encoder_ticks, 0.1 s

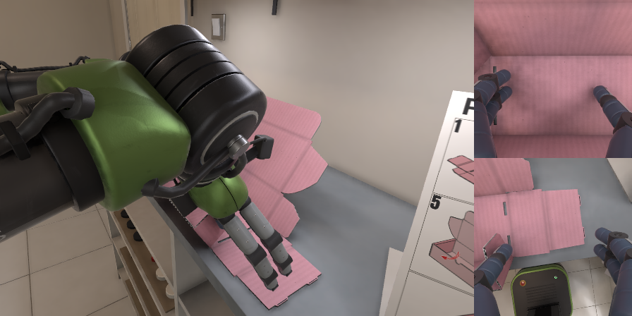R joints -10 -14 114 31 -71 91, 464 -124 60, 42 -11 -90, -7 -99 9, 106, tips 0 -62 145, 12 61 146, -12 61 147. L joints -10 -3 96 38 -73 79, 524 89 21, 41 0 -91, -11 -99 -5, 105, tips 0 62 146, 12 -61 147, -12 -61 147. Torso joints 747. Base. Camera 277 -332 313, 56 71 -42, 80 -60 5
1935,1890,3342,2397,1236,3084,106,0,-62,145,12,61,146,-12,61,147,1937,2018,3145,2483,1223,2947,105,0,62,146,12,-61,147,-12,-61,147,747,0,0,2048

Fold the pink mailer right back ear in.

1972,1882,3348,2412,1218,3051,106,0,-62,145,12,61,146,-12,61,147,1923,2021,3132,2455,1232,2959,108,0,64,145,12,-60,147,-12,-61,147,747,0,0,2048
